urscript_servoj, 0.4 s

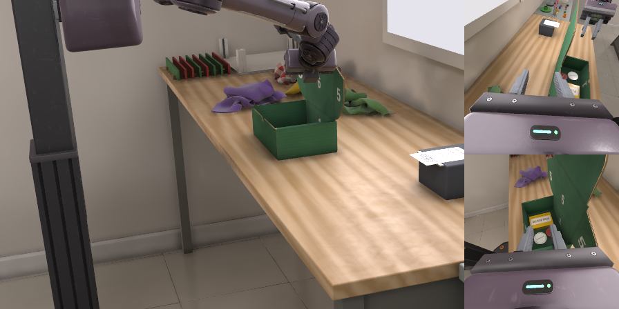R joints 83 69 -104 99 -31 39 53, 493 -172 205, 9 84 -53, 99 -15 -7, 32. L joints 61 45 -61 73 -54 30 40, 617 108 238, 19 -87 -46, -98 -22 2, 50. Torso joints 840. Base. Camera -52 -1795 585, 20 93 -31, 97 -24 -7
servoj([1.4502, 1.2070, -1.8097, 1.7347, -0.5342, 0.6855, 0.9284]) # right
rq_move(181) # right
servoj([1.0696, 0.7788, -1.0633, 1.2795, -0.9496, 0.5241, 0.7040]) # left
rq_move(139) # left
set_torso([0.840])
set_base([0.000, 0.000, 0.0000])

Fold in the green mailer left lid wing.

servoj([1.5382, 0.9822, -1.8200, 1.3455, -0.6204, 1.0055, 0.7883]) # right
servoj([1.0653, 0.7843, -1.0595, 1.2898, -0.9469, 0.5184, 0.7091]) # left
set_base([0.000, 0.000, -0.0001])
